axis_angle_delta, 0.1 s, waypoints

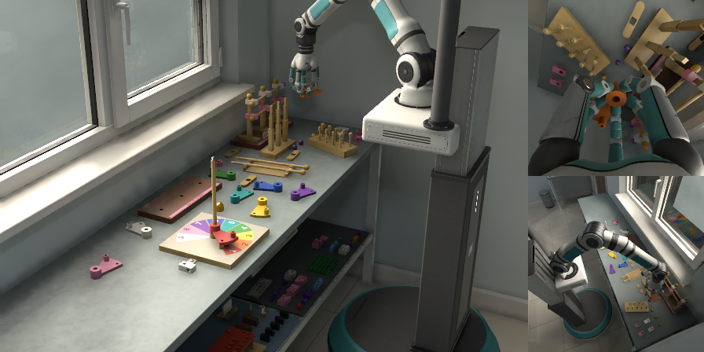R 583 -296 959, 1 -1 -100, 92 -39 1, 25, tips 0 -20 146, 20 -7 147, 12 17 147, -13 17 147, -20 -6 147. Base. Camera -556 2267 1865, 42 -81 -41, -89 -46 0

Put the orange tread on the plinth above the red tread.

position: -1.0 4.9 4.0; rotation: 0.05 0.03 -1.00 12.8; gripper: 1.0; thumb: 0.0 0.9 -0.5; index: -1.3 0.4 -0.7; middle: -0.8 -1.1 -0.7; ring: 0.9 -1.0 -0.7; little: 1.3 0.3 -0.7
base: 0.1 0.0 0.0
